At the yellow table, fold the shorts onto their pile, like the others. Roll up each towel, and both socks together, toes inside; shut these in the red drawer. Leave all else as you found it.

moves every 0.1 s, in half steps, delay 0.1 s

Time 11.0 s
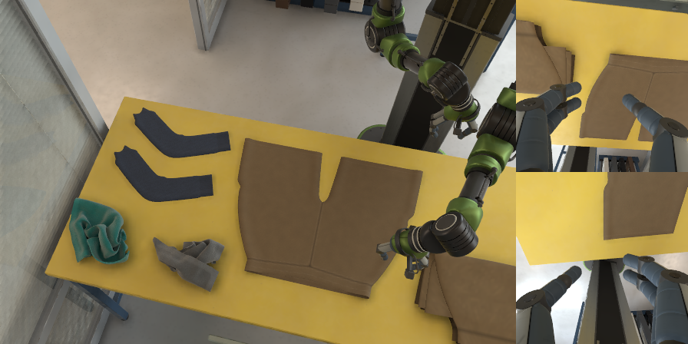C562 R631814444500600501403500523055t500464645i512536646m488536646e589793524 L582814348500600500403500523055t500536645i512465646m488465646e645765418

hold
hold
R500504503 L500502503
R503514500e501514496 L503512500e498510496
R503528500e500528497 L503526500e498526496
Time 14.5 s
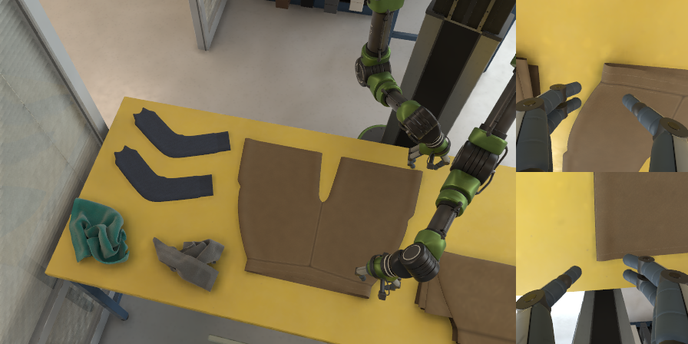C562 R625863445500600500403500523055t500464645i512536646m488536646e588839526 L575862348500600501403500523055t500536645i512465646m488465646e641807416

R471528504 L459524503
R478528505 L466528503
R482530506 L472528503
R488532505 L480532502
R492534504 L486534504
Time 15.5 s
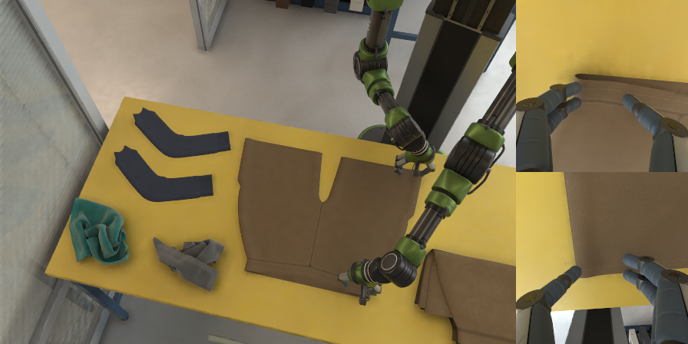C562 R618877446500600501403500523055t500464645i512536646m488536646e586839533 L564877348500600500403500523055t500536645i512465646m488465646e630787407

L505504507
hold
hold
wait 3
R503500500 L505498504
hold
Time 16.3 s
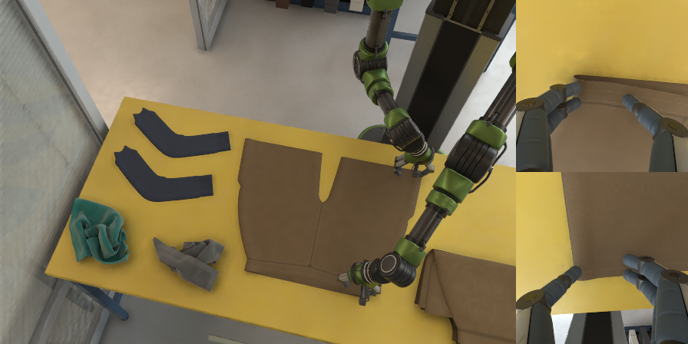C562 R618877446500600500403500523055t500464645i512536646m488536646e586839533 L565877348500600500403500523055t500536645i512465646m488465646e629782406

hold
hold
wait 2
L502496504
hold
hold
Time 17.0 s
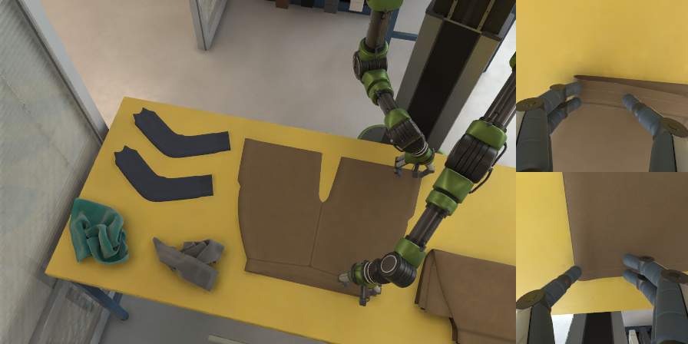C562 R618877446500600500403500523055t500464645i512536646m488536646e586839533 L565878348500600500403500523055t500536645i512465646m488465646e629783406

hold
Re501506496 Le497490495
Le492484491
Le490480490
Le494484492
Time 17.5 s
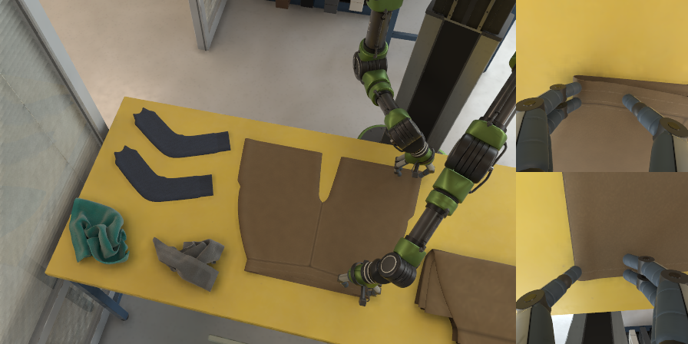C562 R618878446500600500403500523055t500464645i512536646m488536646e586840533 L565878348500600500403500523055t500536645i512465646m488465646e628782405

Le495488493
hold
L503496503e497500497
Le497502497
hold
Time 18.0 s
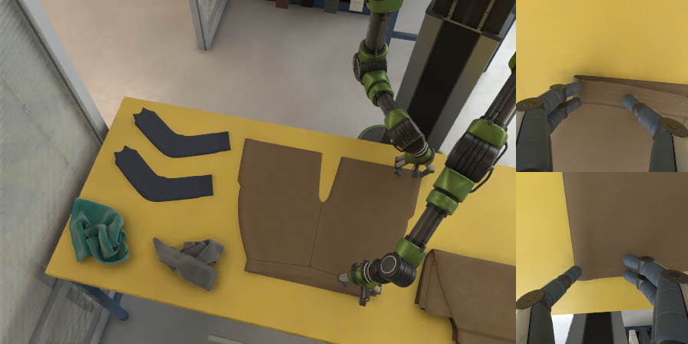C562 R618878446500600500403500523055t500464645i512536646m488536646e586841533 L565877348500600500403500523055t500536645i512465646m488465646e627778404

L502498504
hold
L502498504
hold
hold
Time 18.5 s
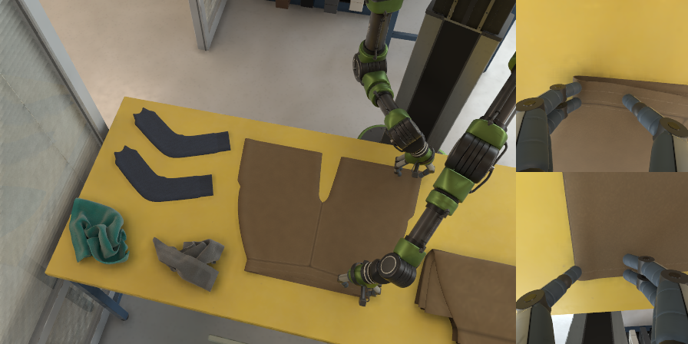C562 R618877446500600500403500523055t500464645i512536646m488536646e586842532 L565877347500600500403500523055t500536645i512465646m488465646e627778404

hold
R500502503 L502502504
R500508503 L502508504
R502516501 L503512505
R502520501 L505510507
R502516501
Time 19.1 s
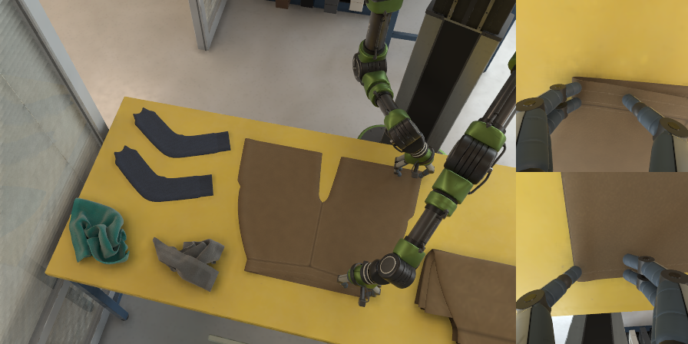C562 R618879446500600500403500523055t500464645i512536646m488536646e586842533 L565879348500600500403500523055t500536645i512465646m488465646e629784405

hold
hold
hold
R500494500 L502490501e508532509
R500484500 L502480501
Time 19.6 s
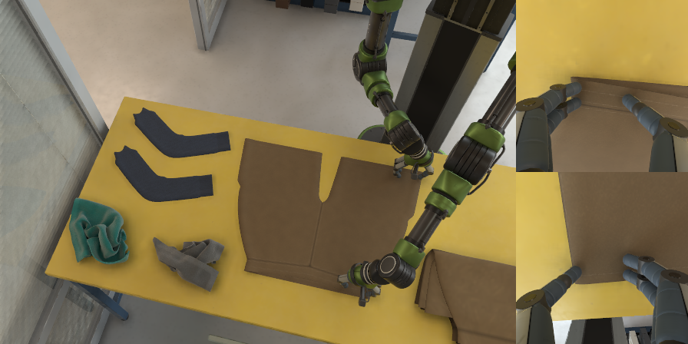C562 R618881446500600500403500523055t500464645i512536646m488536646e586842533 L565880348500600500403500523055t500536645i512465646m488465646e629786406

R502470501 L502468501
R500458503499498502500 L503458505
R500452503 L503454505
R500452503 L503452505
R502452501500500500500 L500452503
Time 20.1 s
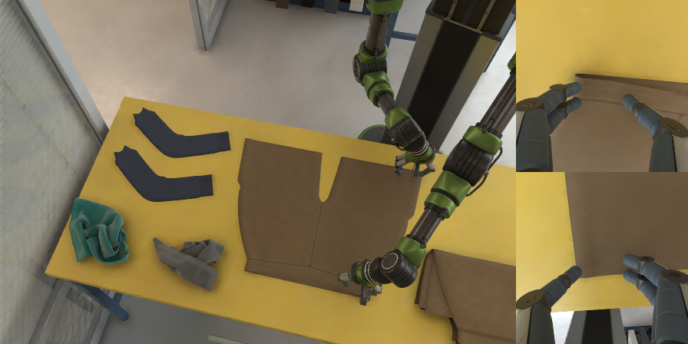C562 R618875446500600500403500522055t500464645i512536646m488536646e587842532 L565874348500600500403500523055t500536645i512465646m488465646e633798411

R502452501 L502452501
R502458501 L500460503
R502466501 L502466504
R500478503
hold
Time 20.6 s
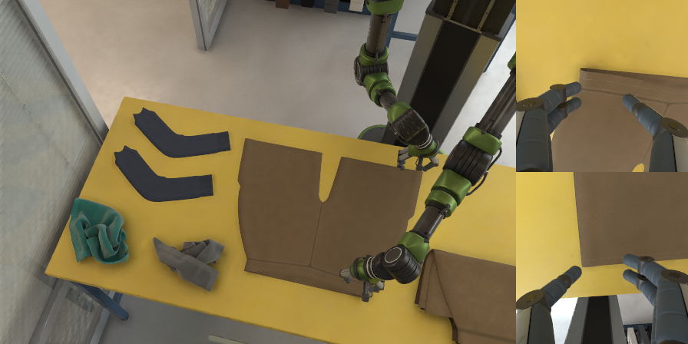C562 R619865446500600500403500522055t500464645i512536646m488536646e587842528 L565865348500600500403500523055t500536645i512465646m488465646e634801413

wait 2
R500500500
hold
R502504501 L502502501
R502516501e501518498 L502514501e495508496
R500534503e500534500 L502532501e495526496
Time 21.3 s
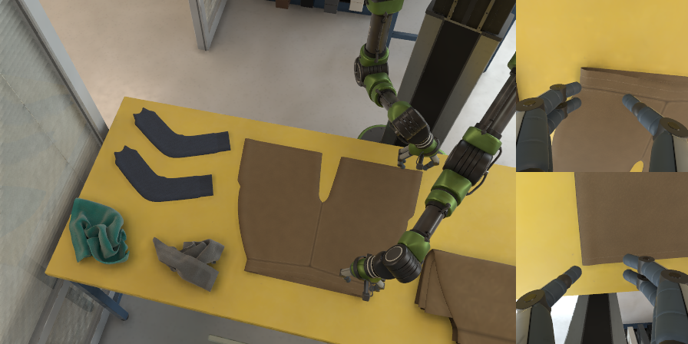C562 R618865446500600500403500522055t500464645i512536646m488536646e587842528 L565865348500600500403500523055t500536645i512465646m488465646e634802413

R500552503e500548500 L500550503e495540496
R500562503e500552503 L500560503498500499500e495544496
R502558501e499552502 L500556503e495544496
R502550501e501552498 L502550501e497546497
R502536501e501550493 L502534501500500500500e500548497
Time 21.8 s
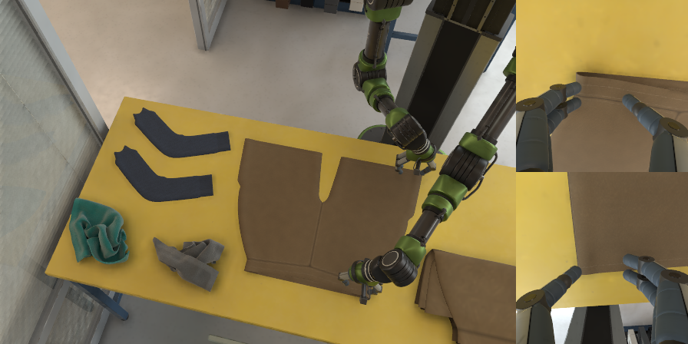C562 R618876446500600500403500522055t500464645i512536646m488536646e587853529 L565876348500600500403500523055t500536645i512465646m488465646e634811413

hold
hold
hold
hold
R500502503 L502502504
R499506502 L502506504
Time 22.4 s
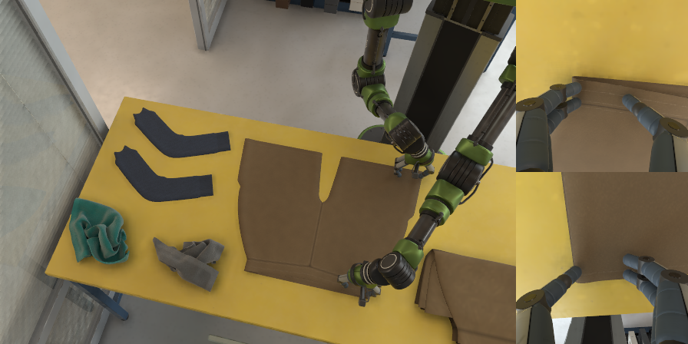C562 R619879446500600500403500522055t500464645i512536646m488536646e587857528 L565879348500600500403500523055t500536645i512465646m488465646e634816413

R499510502 L500512503
R500512500 L500514503
R502514501 L502514501
R502512501 L503514503
L503512503
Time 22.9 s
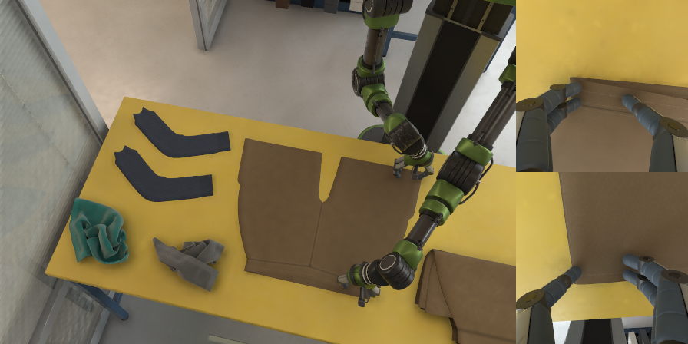C562 R618881446500600500403500522055t500464645i512536646m488536646e587857529 L565881348500600500403500523054t500536645i512465646m488465646e634815412

L503510503
R500506503 L503508503t500501501m500499501
Rt500499501i500499501m500499501
Li500499501
Lt500502500
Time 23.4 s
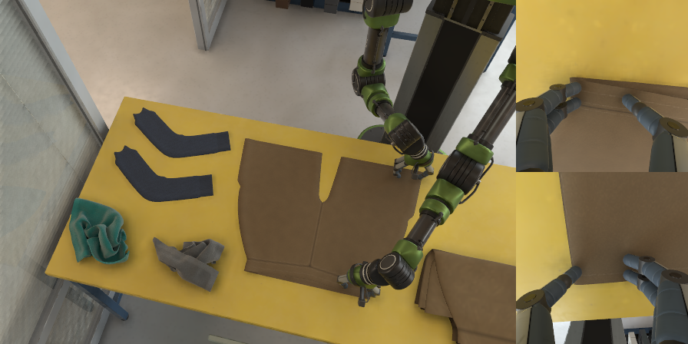C562 R618881446499600500403499522055t500464645i512536646m488536646e587857528 L565881348500600500403500523055t500536646i512465646m488465646e633815412

Rt500499500
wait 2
R499506502t500505500i500495500m500495500 L500508503t500496500i500505500m500505500
R497506503 L499508504t500495500
R495506503t500505500i500495500m500495500 L496506505i500505500
R495506503t500505500i500495500m500495500 L496506505t500495500i500505500m500505500
R493504505t500505500i500495500m500495500 L496506505t500495500i500505500m500505500
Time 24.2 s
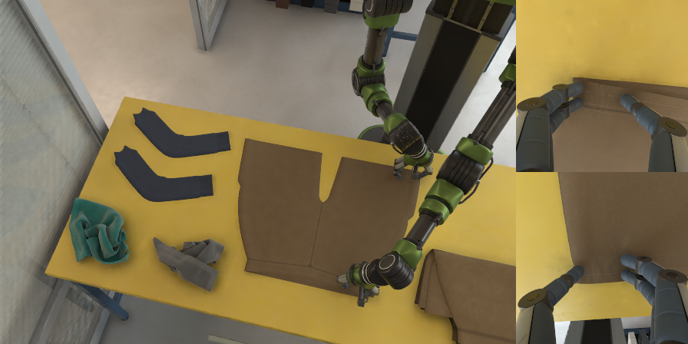C562 R618881446499600500403499522048t500467646i512533647m488533646e587857529 L564881348500600500403500523048t500533645i512468647m488468646e633814412

R493504505t500505500i500495500m500495500 L496506505t500495500i500505500m500505500
R492506504t500505500i500495500m500495500 L493506505t500495500i500505500m500505500
R492506504t500505500i500495500m500495500 L493506505t500495500i500505500m500505500
R492506504t500505500i500495500m500495500 L493506505t500495500i500505500m500505500
R493504505t500505500i500495500m500495500 L493506505t500495500i500505500m500505500
